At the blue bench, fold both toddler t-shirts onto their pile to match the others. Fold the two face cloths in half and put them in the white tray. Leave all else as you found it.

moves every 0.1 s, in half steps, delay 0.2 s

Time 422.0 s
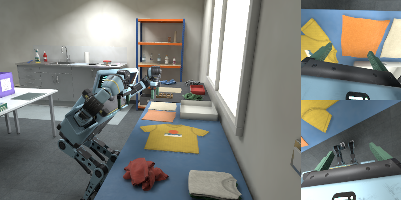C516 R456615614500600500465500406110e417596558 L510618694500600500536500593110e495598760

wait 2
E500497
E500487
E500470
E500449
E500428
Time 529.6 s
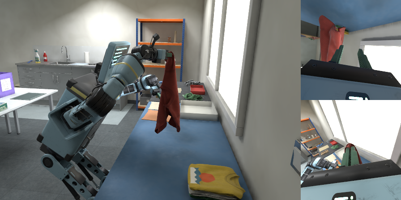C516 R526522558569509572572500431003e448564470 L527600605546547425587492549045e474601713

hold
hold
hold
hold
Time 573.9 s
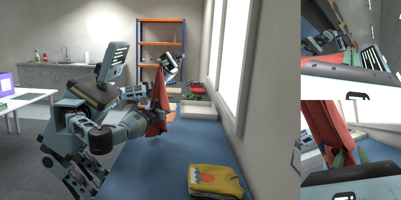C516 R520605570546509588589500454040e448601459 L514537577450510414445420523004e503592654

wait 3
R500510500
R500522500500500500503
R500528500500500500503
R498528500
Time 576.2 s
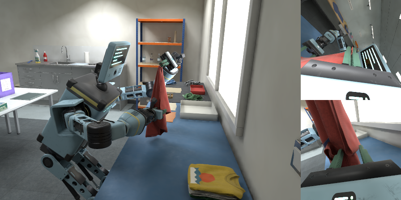C516 R516605572546509588589500454049e447595458 L514537577450510414445420523004e503592654

hold
R500500500500500500494
hold
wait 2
R500498500500500500492
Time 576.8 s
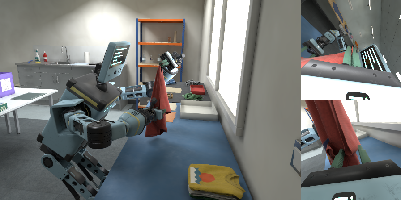C516 R516605572546509588589500454043e447595458 L514537577450510414445420523004e503592654

R502498502
R502498502500500500493
R500498500
R500496500500500500490
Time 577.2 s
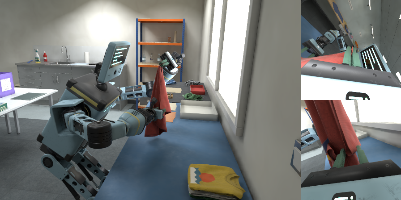C516 R516604572546509588589500454029e447595458 L514537577450510414445420523004e503592654

R500496500500500500490
R502498502500500500493
R502498502
R500498500500500500494
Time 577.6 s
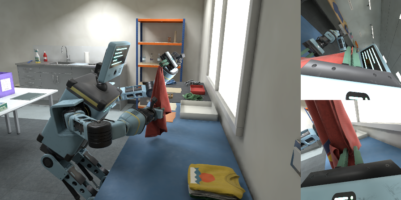C516 R516604572546509588589500454017e448595459 L514537577450510414445420523004e503592654

R500496500500500500494
hold
hold
R502500500
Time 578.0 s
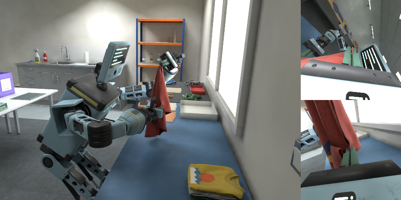C516 R516603572546509588589500454003e448594459 L514537577450510414445420523004e503592654

hold
R500500500
hold
hold
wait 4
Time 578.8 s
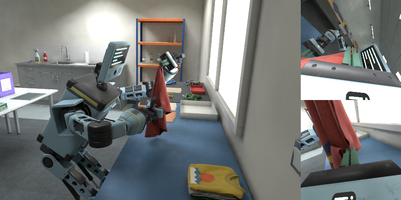C516 R517603572546509588589500454003e448594459 L514537577450510414445420523004e503592654

hold
hold
hold
hold
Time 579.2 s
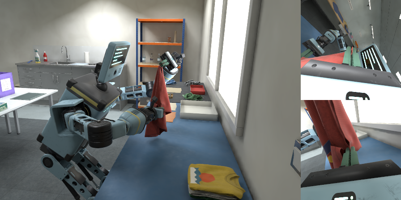C516 R517603572546509588589500454003e448594459 L514537577450510414445420523004e503592654

hold
hold
hold
R502496487497502496500 L502500502500494500500
R503492471495506495500 L505500503500486500500
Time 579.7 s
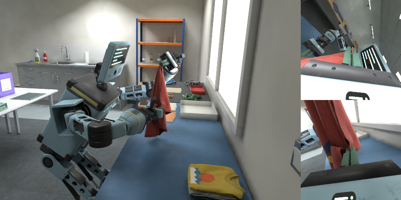C516 R517603572546509588589500454003e448594459 L514537577450510414445420523004e503592654

R502488457491508494500 L507500507500480500500
R503486449488508492500 L510502508500474500500
R505484448488508490500e462480480 L512504510500472500500
R505482450486510490500e463468484 L514504510500472500500
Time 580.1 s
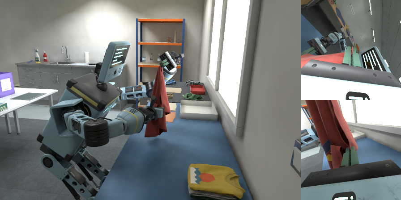C516 R517602568549510587587496452003e444592456 L515537578456510411443420519004e503594658

R506480456486510492500e467472488 L514502512500472500500
R507480458486510492500e470472491 L514502512500472500500
R510478464486508490500e475460498 L516502511500472500500
R511478470482508491500e478458500 L516504511500472500500
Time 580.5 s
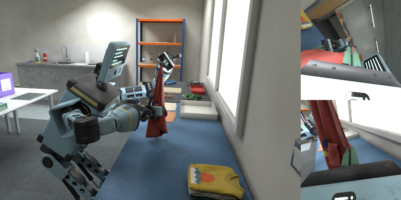C516 R518598556556516581583484446003e436587453 L518538580479510403440420505004e502597667

R510476474478508492500e482462503 L517504513500472500500
R510476474476508492500e488478502 L517506513500472500500
R510474474474508490500e490486500 L517506513500472500500
R510472474474508490500e494490501 L519506515500472500500
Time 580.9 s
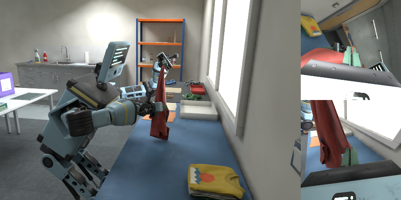C516 R520593548562522575578471444003e431579452 L521539583500510400441420492004e500597676

R510470476474508492500e498492502 L521506515500470500500
R510468478474508492500e503494504 L521506516500470500500
R511468480474506490500e505494503 L519506517500472500500
R511470482476506490500e505490505 L519506515500472500500
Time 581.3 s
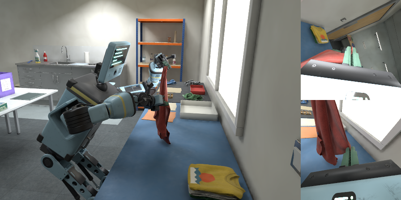C516 R523587543568531566572455447003e429577452 L525541585522510403444420479004e497596683

R511470482476508492500e509492506 L519506515500472500500
R509468484474508492500e514492510 L519506515500472500500
R510470488474508492500e516494509 L519508513502472500500
R510472490476508490500e516492511 L521508513500472502500
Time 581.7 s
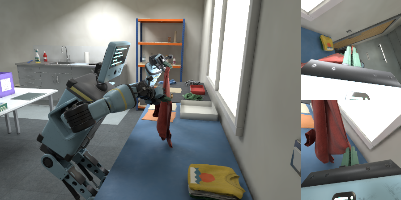C516 R525580539574538556566441453003e431575454 L530542589542510410450420468004e494594689

R508474490478506492500e516494511 L518504511497474505500
R507472495482506493500e518496511 L514506510494478511500
R509474496484506493500e519494513 L512506508491480516500
R509474496486506492500e514492512 L512506508489482518500
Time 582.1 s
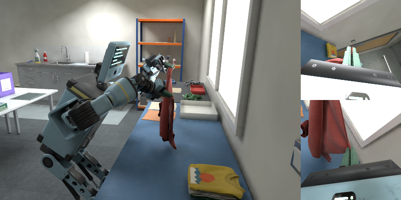C516 R527574536579542544559429462003e435574456 L534543592560510420459419459004e493591690

R508474497487504494500e512490512 L514506508489482518500
R508474497487504494500e515490514 L514506508489482518500
R508476497487506494500e514492512 L512506508489482518500
R508476497487506494500e514494512 L512506508489482520500
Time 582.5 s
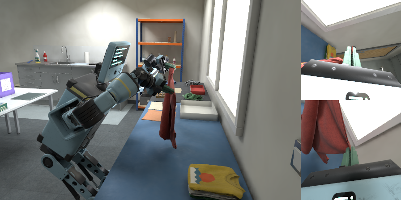C516 R529568535583543536554422468003e438572459 L537545593569513429476411461004e493590689

R508476497487504494500e513490514 L512506508489482520500
R508476497487504494500e512492512 L512508508489482518500
R508474499486504492500e515492514 L512506508487482519500
R508476499486506492500e513492514 L511506506487484519500
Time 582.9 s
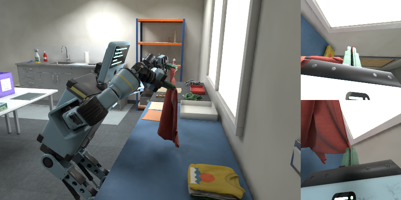C516 R531563535585542530550417474003e441570462 L539546595575517437492407465004e494588687

R506478499487506494500e513492514 L511506506489484518500
R506476499487504494500e513492514 L509506506489482520500
R506478501486504492500e513492514 L507506505489482518500
R506480501486506492500e515494516 L509508504489482518500
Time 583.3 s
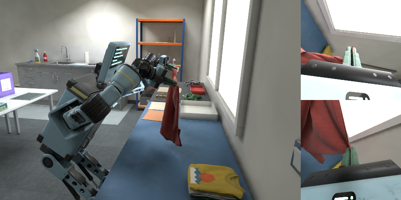C516 R532557535589541522545412482003e444569465 L542548597581524446512404475004e495586684

R506478501487506494500e515494516 L511506506489482518500
R507480503489504494500e513494516 L509506503489484518500
R504484501491504496500e508494511 L507504503491486516500
R502488502493502497500 L504504501494490511500
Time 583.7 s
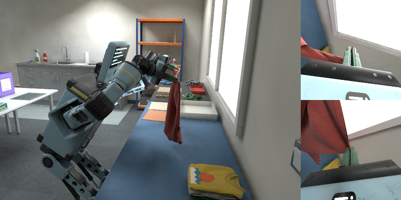C516 R534553535591538515540409489003e447567468 L544549598583530454526405485003e496583680

hold
R500500500498502498500
hold
R500500500500500500500
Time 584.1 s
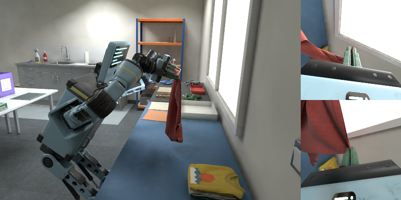C516 R535550535592536511537407493003e449566470 L545550598584536459537407493004e497582677

hold
hold
hold
hold
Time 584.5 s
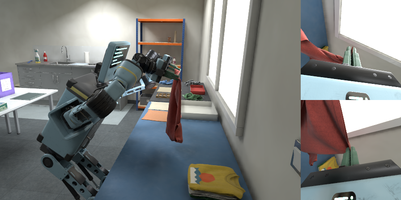C516 R535550535593536510537407494003e449566470 L545550598584536459537407493003e497582677

hold
hold
hold
hold
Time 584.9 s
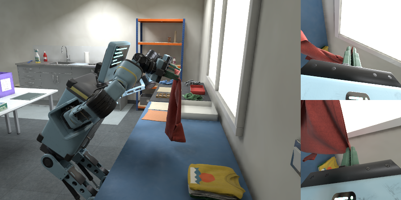C516 R535550535593536510537407494003e449566470 L545550598584536459537407493004e497582677

hold
hold
hold
hold
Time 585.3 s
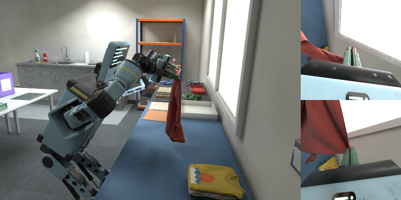C516 R535550535593536510537407494003e449566470 L545550598584536459537407493004e497582677

hold
hold
hold
hold
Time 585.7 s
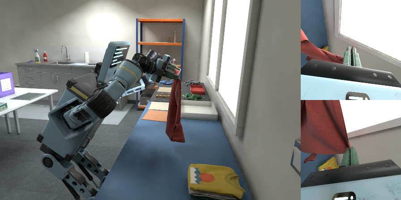C516 R535550535593536510537407494003e449566470 L545550598584536459537407493004e497582677

hold
hold
hold
hold
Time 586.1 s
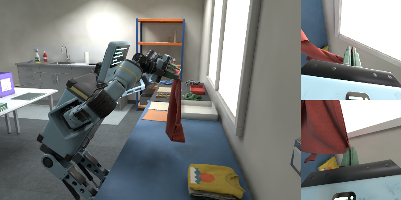C516 R535550535593536510537407494003e449566470 L545550598584536459537407493004e497582677

hold
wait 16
R502500500 L502500500501506496500
R504500499 L504500499504512491500
R506502501500500502500 L506500501508516488500
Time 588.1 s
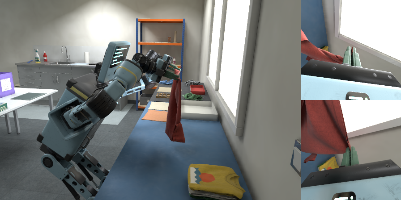C516 R535550535593536510537407494003e449566470 L545550598584536459537407493004e497582677

R508502501 L508500501512522486500
R510502498500500502500 L510500500511524484500
R510500498 L510502500511524484500
R510500500500500502500 L510502500511524484500
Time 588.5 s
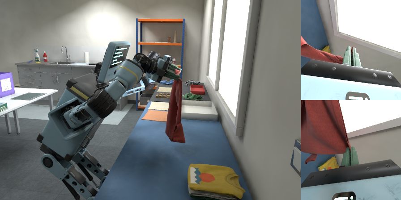C516 R536550535592537511538408493003e449566470 L546550598582532453529405486003e496585681

R510502500 L510502500511524484500
R510502498500500502500 L510500500511524482500
R510500498500500502500 L510502500511524482500
R510500498500500502500 L510502500511524484500
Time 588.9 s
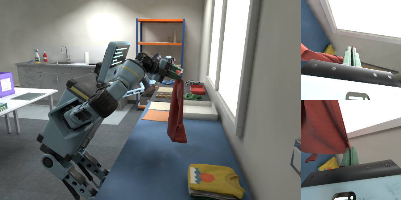C516 R538550535592538511539408493003e450566472 L549550598575527439511405472003e495590685

R510502498 L510502498511526484500
R510502498500500502500 L512502500511524484500
R510502500 L512504500511524484500
R510502500500500502500 L510504500507526484500
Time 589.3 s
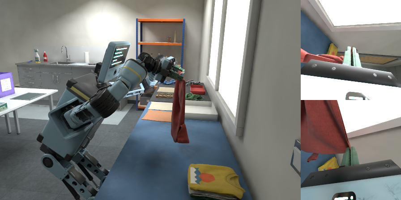C516 R540551535591540511540409493003e451566472 L551550598565523428492407463004e495593687

R512502498500500502500 L510502498503528485500e500514502
R512502498500500502500e503496506 L512502498501528486500e505514493
R512500498500500502500 L512502498499528486500
R512500498500500502500 L512502498498528486500
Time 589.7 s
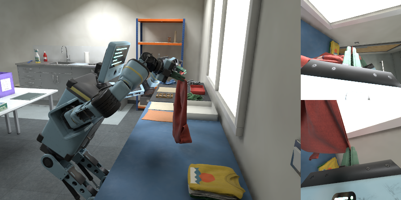C516 R543551535590541511542410493003e453567474 L554551597552520417474411462004e495596687

R514506498501500504500 L514504499499528486500
R514502498 L514502499499528486500
R512502498500500502500 L512504500499528486500
R512502498 L512504498498530486500
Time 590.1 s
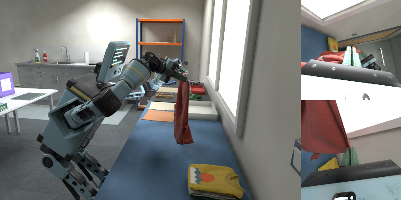C516 R546552534590543511544411492003e454566475 L556551597535515408457415470004e497600682

R514502498500500502500 L514502499498528488500
R512502498 L512502500500522490500
R506500499500500502500 L506500501501514492500
L502502500499508496500
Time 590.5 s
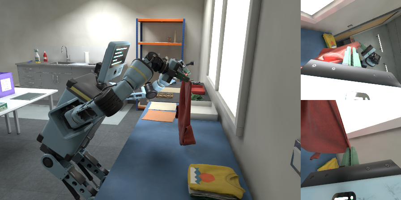C516 R549552534589544512545411492003e455566477 L559552597516511402444419482004e501600674

R500498498
hold
hold
hold
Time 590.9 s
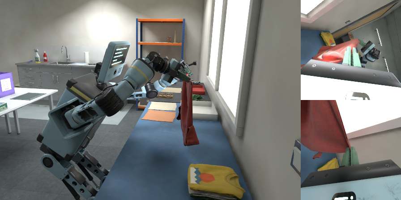C516 R549552534588545512546412492003e456566477 L560552597509510401440421487004e502599670

hold
R500500500
hold
hold
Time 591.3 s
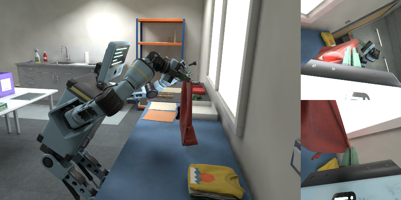C516 R550552534588545512546412492003e456566477 L560552597509510401440421487004e501599670

hold
hold
hold
hold
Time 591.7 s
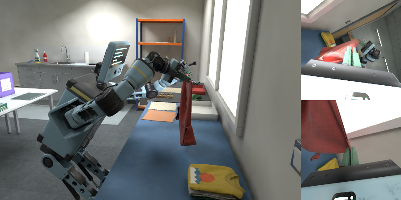C516 R550552534588545512546412492003e456566477 L560552597509510401440421487004e502599670

hold
hold
hold
hold
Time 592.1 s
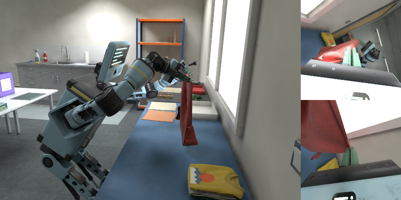C516 R550552534588545512546412492003e456566477 L560552597509510401440421487004e502599670

hold
hold
hold
hold
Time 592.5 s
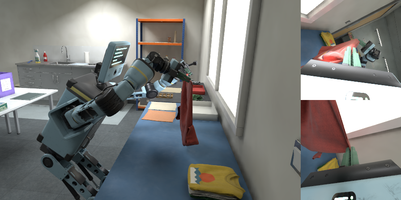C516 R550552534588545512546412492003e456566477 L560552597509510401440421487004e502599670

hold
hold
hold
hold
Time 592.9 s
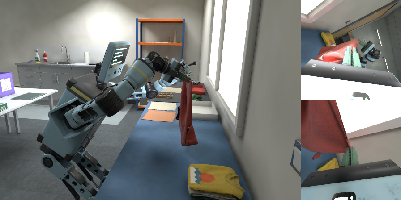C516 R550552534588545512546412492003e456566477 L560552597509510401440421487004e502599670

hold
hold
hold
hold
